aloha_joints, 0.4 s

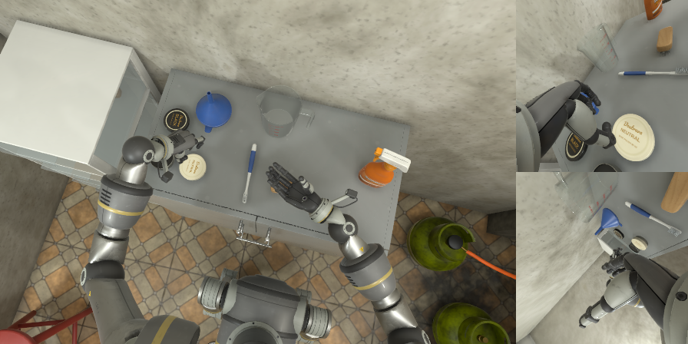R joints 30 27 -44 104 -48 20 -94, 538 49 239, 26 61 75, 30 68 -67, 81, tips 13 -11 103, 18 87 105, 3 89 105, -11 89 102, -23 85 87. L joints 25 41 -2 96 63 -75 -24, 563 321 93, -3 -10 -99, -84 54 -3, 21, tips 14 -16 90, 14 -62 92, 6 -37 62, -8 -34 55, -18 -33 50. Torso joints 252. Camera 331 70 1064, 23 6 -97, 25 -97 0
[0.428, 0.708, -0.033, 1.682, 1.104, -1.315, -0.424, 0.26, 0.014, -0.016, 0.090, 0.014, -0.062, 0.092, 0.006, -0.037, 0.062, -0.008, -0.034, 0.055, -0.018, -0.033, 0.050, 0.525, 0.478, -0.768, 1.824, -0.846, 0.352, -1.648, 1.00, 0.013, -0.011, 0.103, 0.018, 0.087, 0.105, 0.003, 0.089, 0.105, -0.011, 0.089, 0.102, -0.023, 0.085, 0.087, 0.252]

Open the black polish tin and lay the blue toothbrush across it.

[0.562, 0.663, -0.175, 1.631, 1.173, -1.387, -0.618, 0.20, 0.013, -0.018, 0.090, 0.014, -0.061, 0.092, 0.005, -0.037, 0.063, -0.009, -0.034, 0.055, -0.018, -0.033, 0.051, 0.525, 0.478, -0.768, 1.823, -0.846, 0.353, -1.648, 1.00, 0.013, -0.011, 0.103, 0.018, 0.089, 0.104, 0.003, 0.089, 0.105, -0.011, 0.090, 0.102, -0.023, 0.087, 0.086, 0.252]
